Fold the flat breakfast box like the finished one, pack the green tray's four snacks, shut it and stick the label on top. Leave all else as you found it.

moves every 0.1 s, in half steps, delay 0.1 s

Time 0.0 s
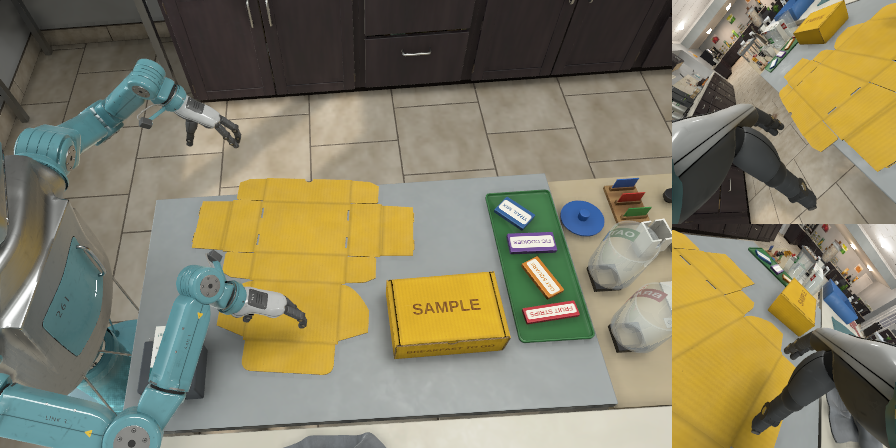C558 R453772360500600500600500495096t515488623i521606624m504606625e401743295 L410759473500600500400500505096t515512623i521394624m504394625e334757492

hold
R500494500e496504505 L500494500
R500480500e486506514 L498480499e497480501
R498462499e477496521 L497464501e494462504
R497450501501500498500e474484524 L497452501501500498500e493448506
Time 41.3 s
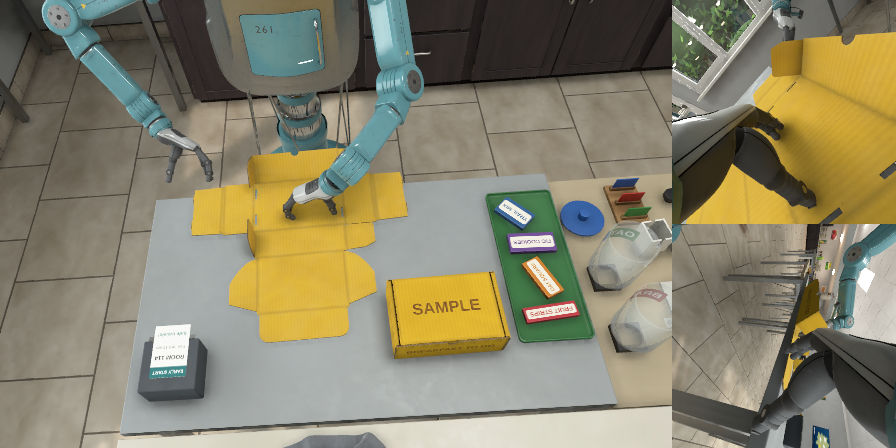C558 R385795474502564423599489493096t515488623i521606624m504607625e322712541 L469792441500600497600500500096t515512623i521394624m504407625e528744500

L516540511m502506503
L516542511m503504503
Lm503501503
Lm503499503
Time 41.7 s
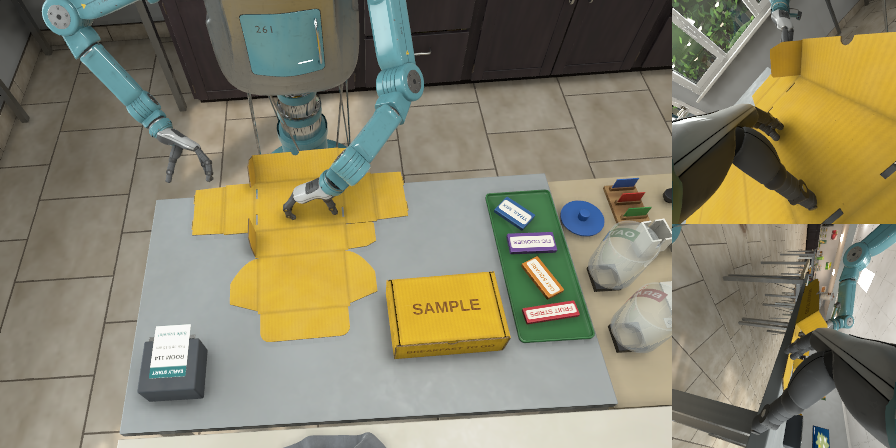C558 R385795474502564423599489493096t515488623i521606624m504607625e322712541 L469792441499600497600501500096t516512623i521394624m504407625e528743500

Lm503497503
Lm503495503
Lm503494503
L510540512m503494503
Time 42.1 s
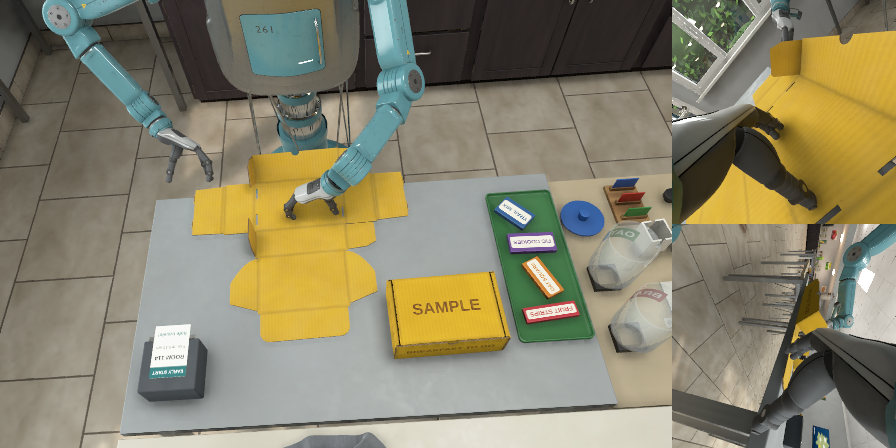C558 R385795474502564423599489493096t515488623i521606624m504607625e322712541 L470792440499600497600501500096t516512623i521394624m504404625e528744500

Lm503492503
Lm503490503
R504512496498500502500 Lm503488502
R516536495492500504500 Lm502487502
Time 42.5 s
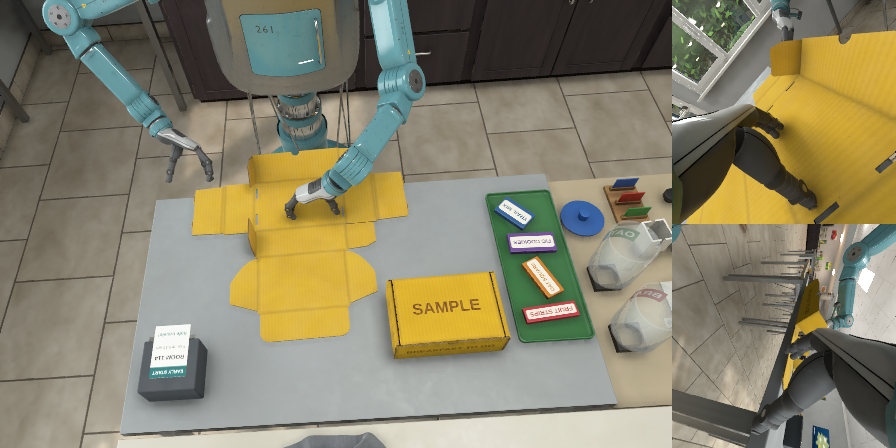C558 R385795474502564423599490493096t515488623i521606624m504606625e322713541 L471792440499600497600501501096t516512623i521394624m505401626e529744500

R522550491488502504500 Lm502486501
R517538477 Lm502485500
R507516466496500502500 Lm502484499
R504500462 Lm502483499
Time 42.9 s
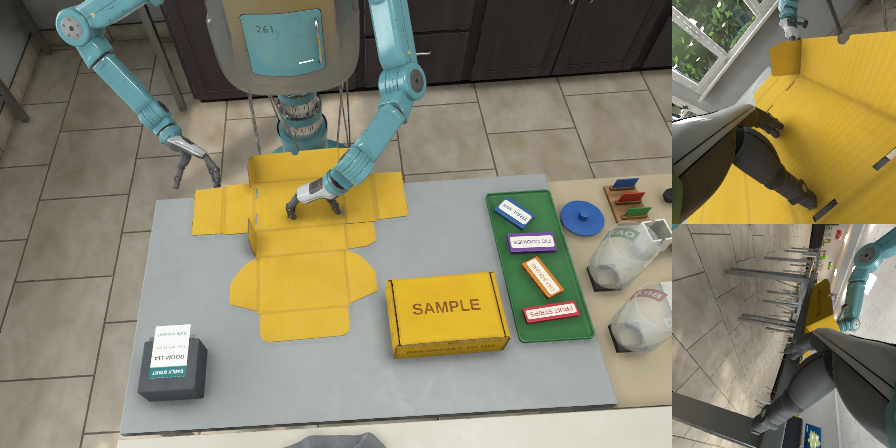C558 R389802470500559419599491493096t515488623i521606624m504607625e327723541 L472792440498600497600502501096t516512623i521394624m505399626e529744501

R501486470500500496500 Lm502483499
R501470480500500490500 Lm501482498
R504456488499500484500 Lm501484498
R514448491499500474500
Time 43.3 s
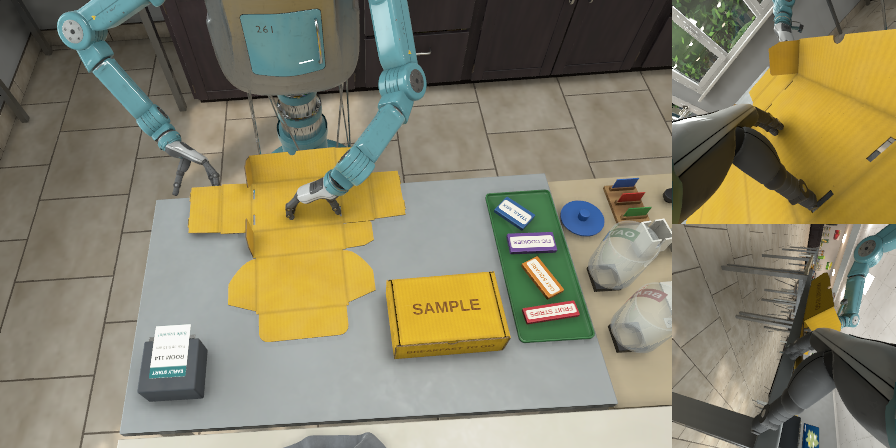C558 R389798466502558419599487494096t515488623i521606624m505606625e325720540 L472792441498600498600502501096t516512623i521394624m505388625e529744501

R526444489499500464500 Lm501495500
R542444490502498456500m498501500 Lm501499501
R556448492504498452500 L502534508505502486500m501505502
R570456497506496454500 Li501501500m500508503
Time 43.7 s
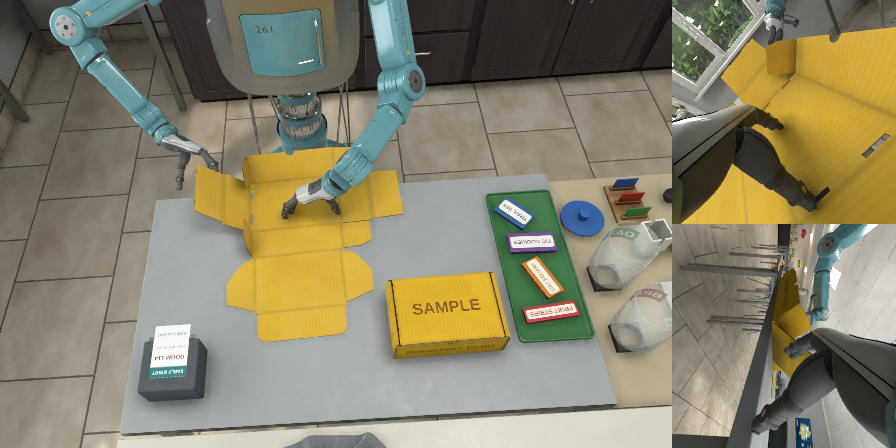C558 R397786464518556419592462494096t515488623i521606624m505605626e325719537 L471793441500600498600500500096t515513623i520394624m505379623e528744500

R578468499510494458500m499502499 Li501501501m500511504
R580478497511492464500 Li501502501m500513504
R580486497511490470500m500501500 Lt500498501i502501500m500515504
R574496497509490478500m501499500e527540475 L504534508i502500500m500517505
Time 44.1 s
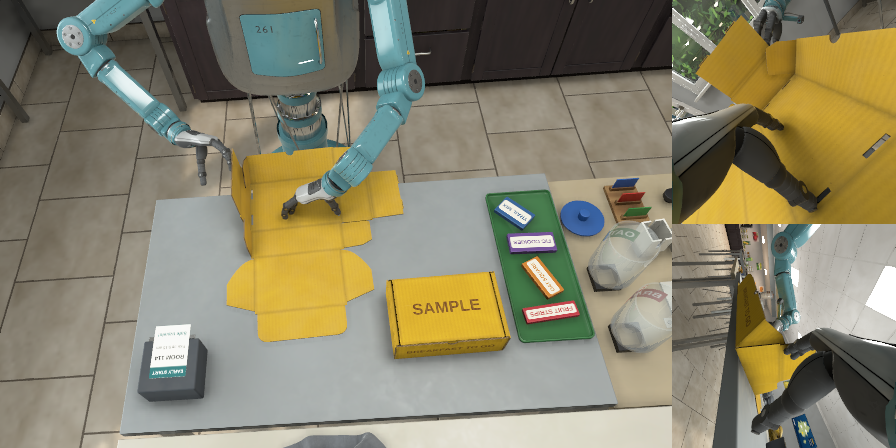C558 R414779465537553424578438495096t515488623i521604625m503607625e329727534 L471793441499600498600501500096t515514622i520395624m504381623e528744500

R566504499507492486500e527536477 Lt501496501i502499499m500519504
R558508500506494496500i501503499 Lm500520504
R546508502506496502500 Li502500500m500522504
R524504501504496504500 Lt501495502i502502501m500524504
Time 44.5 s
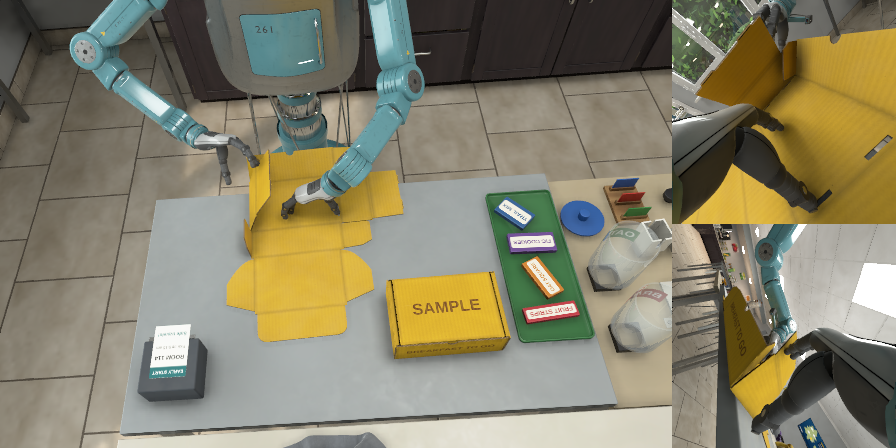C558 R427780465545554429573432495096t515488623i520605624m504606625e334734531 L470793441499600499600501499096t515514622i521396624m504383623e528744500

R508504500502498502500i502502499 Lt501493502i502504501m501525504
Li502505502m501526504
R490502498502500498500 Lt501492502i502506502m501527504
R462500499504496492500 Li501507502m501526504
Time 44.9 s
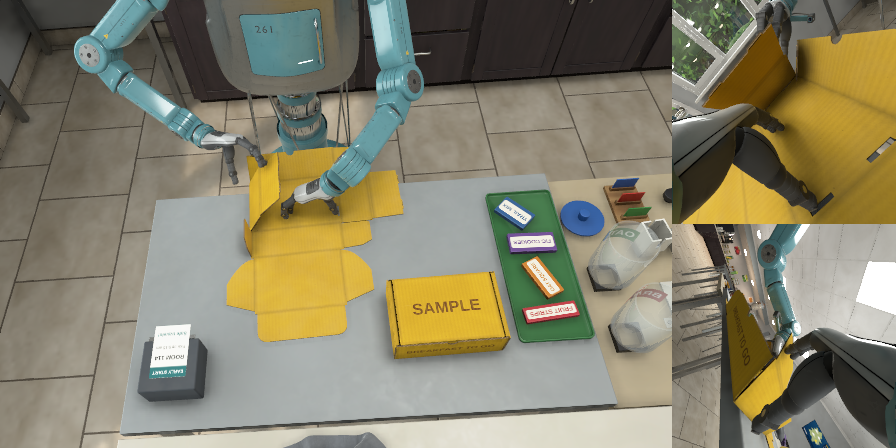C558 R429780466546555430574433495096t515488623i520605624m504606625e335734531 L470793441499600498600501499096t515513623i521397624m504387623e528744500

R440496502506492490500i502503499 Lt500493502i501508502m501526504
R434492507512484492500 Lm500525503
R439478512518472497500 Li500507502m500525503
R445456514524456505500 Li500507501
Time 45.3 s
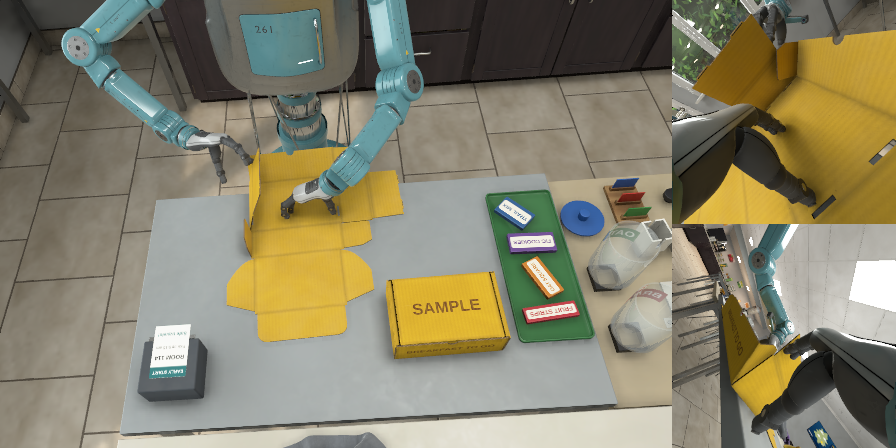C558 R417778468555556438570428497096t515488623i522605624m504606625e328721528 L469792441499600498600501499096t515509624i522401626m504392624e528744500

R451440516530448511500i499502499 Li500508501m501525503
R463436517535448515500i499500500 Li500507501
R491444514537462515500t500502501i499499501m500498501 Lm501525503
R538458504540492512500m500498500 Lt501496501
